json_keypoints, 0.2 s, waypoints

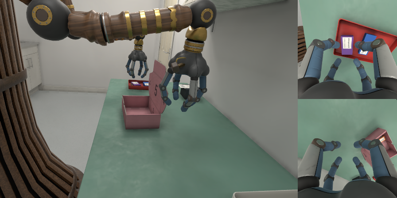R 689 -278 1043, -3 10 -99, -8 99 11, 64, tips 0 -42 179, 41 0 179, 0 41 179, -42 0 179. L 581 437 956, 0 0 -100, 49 87 0, 71, tips 0 46 178, 46 0 178, 0 -45 179, -45 0 178. Base. Camera 483 -849 1266, 15 92 -36, 99 -12 9
{"right": {"points": [693.4, -290.7, 1162.0, 692.6, -319.8, 1038.2, 686.2, -236.7, 1047.1], "thumb": [0.0, -41.9, 179.0], "index": [41.4, -0.2, 178.8], "middle": [-0.2, 41.5, 178.8], "ring": [-41.5, -0.1, 178.8]}, "left": {"points": [581.3, 436.4, 1076.5, 603.9, 476.3, 956.6, 558.9, 396.9, 956.4], "thumb": [0.0, 45.7, 178.4], "index": [45.5, -0.2, 178.3], "middle": [0.2, -45.2, 179.0], "ring": [-45.4, -0.4, 178.3]}, "base": [0.0, 0.0, 0.000]}

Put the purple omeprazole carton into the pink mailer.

{"right": {"points": [693.4, -290.5, 1162.0, 692.7, -319.7, 1038.3, 686.2, -236.5, 1047.2], "thumb": [0.0, -41.7, 179.0], "index": [41.5, -0.2, 178.7], "middle": [-0.2, 41.9, 178.8], "ring": [-41.9, -0.1, 178.8]}, "left": {"points": [580.2, 436.0, 1054.1, 606.2, 481.2, 934.1, 554.1, 391.1, 934.0], "thumb": [0.0, 51.6, 179.3], "index": [51.5, -0.2, 179.3], "middle": [0.2, -52.1, 179.0], "ring": [-51.3, -0.4, 179.3]}}
